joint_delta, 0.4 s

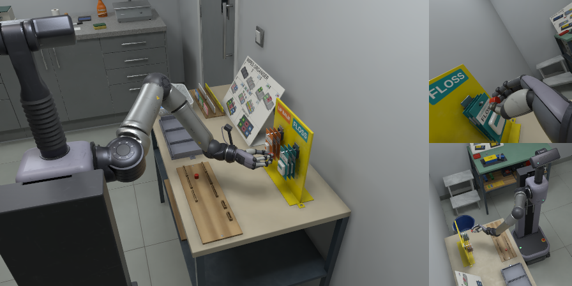R joints 115 22 -46 110 89 53 81, 171 -626 1027, 4 -100 -8, -100 -4 0, 9, tips 13 28 104, 20 49 105, 4 50 105, -9 36 47. Torso joints 809. Base. Camera -706 -210 1744, 80 -20 -57, -26 -97 -1

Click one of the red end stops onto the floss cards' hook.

R460523503450506523518491t502520492i498489496m500490496r500500500 B500500500
